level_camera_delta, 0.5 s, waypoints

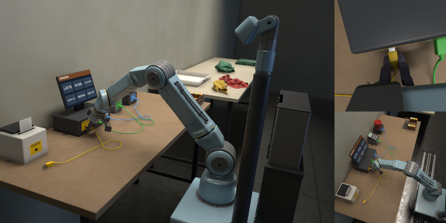R -346 540 1345, -49 85 20, 38 1 92, 16. Base. Camera 583, 2 31 95, 100 -6 0

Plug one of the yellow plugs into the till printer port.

R487500506500500500492 B500500500
